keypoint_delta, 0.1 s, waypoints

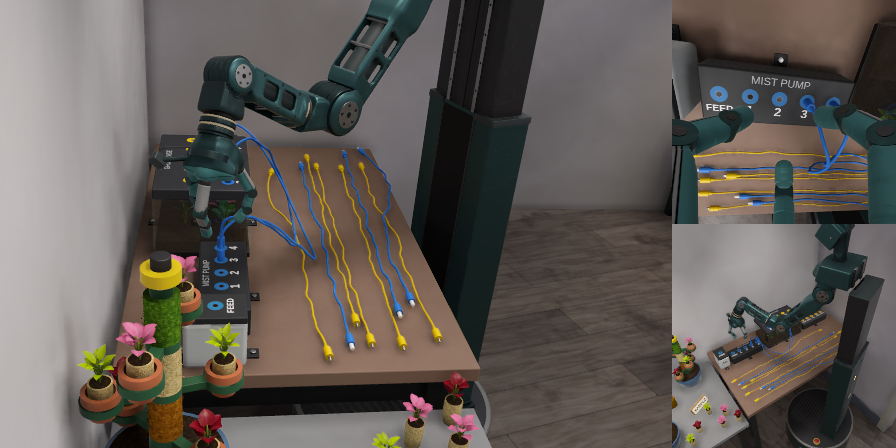R -161 577 1129, 1 99 12, 23 -12 97, 62, tips 0 -39 153, 34 19 152, -34 20 152. Base. Camera 1529, 4 45 89, 100 -8 0

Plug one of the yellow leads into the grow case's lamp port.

R526503496497493500462510456t500514500i489493500m511493500 B500500500
